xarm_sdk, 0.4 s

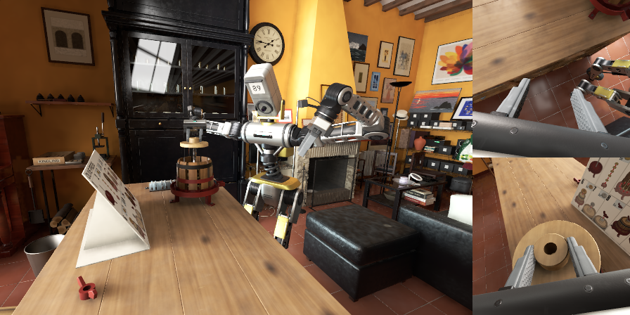R 422 -189 303, 58 58 -57, 70 -71 0, 47. L 403 332 305, 19 -43 -88, -91 -42 0, 62. Base. Camera 1115 608 425, -77 -60 -20, -62 79 2
right.set_servo_cartesian([421.7, -188.6, 303.3, -180.0, -55.2, 44.6])
right.set_gripper_position(363)
left.set_servo_cartesian([402.9, 332.4, 305.2, 179.8, -28.0, -65.2])
left.set_gripper_position(482)
base.move(0.0, 0.0, 0.0)

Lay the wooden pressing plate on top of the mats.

right.set_servo_cartesian([421.4, -188.5, 285.8, -180.0, -55.2, 44.6])
right.set_gripper_position(285)
left.set_servo_cartesian([402.8, 332.5, 305.2, 179.8, -28.0, -65.2])
base.move(-0.1, 0.0, 0.0)
